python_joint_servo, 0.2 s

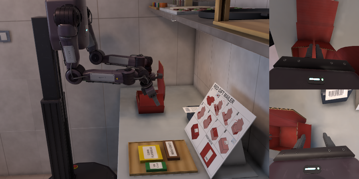R joints -2 -9 7 94 -28 -66 14, 516 -131 117, 42 28 -86, 14 -96 -25, 62. L joints 14 -7 -9 72 57 -84 44, 491 184 71, 1 0 -100, 100 1 1, 11. Torso joints 903. Base. Camera 347 -1557 680, 3 94 -33, 100 -4 -3
right.servo_j([-0.043, -0.166, 0.128, 1.648, -0.488, -1.146, 0.242])
right.gripper.move(0.062)
left.servo_j([0.243, -0.127, -0.156, 1.262, 1.000, -1.465, 0.769])
left.gripper.move(0.011)
torso.move(0.903)
base.move(0.000, 0.000, 0.000)

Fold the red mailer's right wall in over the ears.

right.servo_j([-0.041, -0.167, 0.061, 1.601, -0.440, -1.064, 0.237])
left.servo_j([0.244, -0.152, -0.112, 1.226, 0.964, -1.426, 0.769])
left.gripper.move(0.016)
torso.move(0.902)
